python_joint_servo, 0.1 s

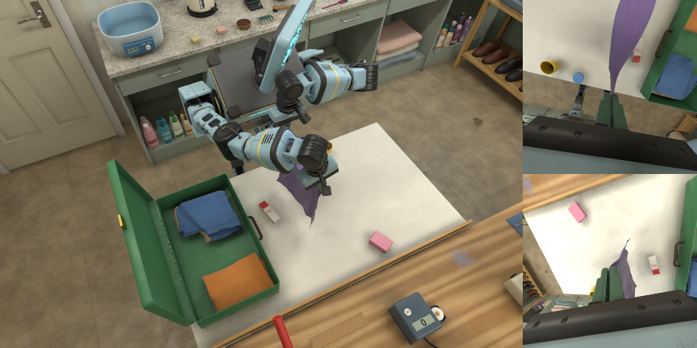R joints 144 1 -76 35 -77 107 -140, 623 -29 309, -1 25 -97, 3 -97 -25, 2. L joints 154 9 -77 94 -57 100 95, 375 -32 310, 0 -5 -100, 4 -100 5, 2. Torso joints 320. Base. Camera 1116 -432 1240, -54 22 -81, 42 91 -3
right.servo_j([2.508, 0.009, -1.319, 0.615, -1.341, 1.859, -2.443])
right.gripper.move(0.002)
left.servo_j([2.686, 0.157, -1.352, 1.634, -1.002, 1.750, 1.650])
left.gripper.move(0.002)
torso.move(0.320)
base.move(0.000, 0.000, 0.000)

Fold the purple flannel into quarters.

right.servo_j([2.523, 0.026, -1.333, 0.615, -1.353, 1.894, -2.457])
right.gripper.move(0.000)
left.servo_j([2.689, 0.123, -1.343, 1.595, -1.009, 1.736, 1.641])
left.gripper.move(0.000)
